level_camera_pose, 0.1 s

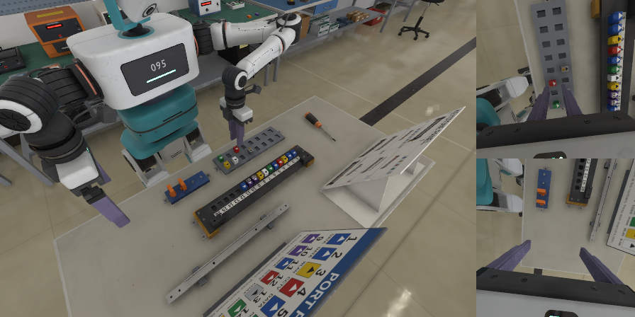R -298 431 248, 0 100 0, 61 0 -79, 128. L -14 590 600, 0 100 -1, 61 -1 -79, 32. Base. Camera 679, -1 76 65, 100 1 0
R426608312500600500561500421128 L496647400500600499561499421032 B500500500

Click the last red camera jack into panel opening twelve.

L496653402500600500561500421032
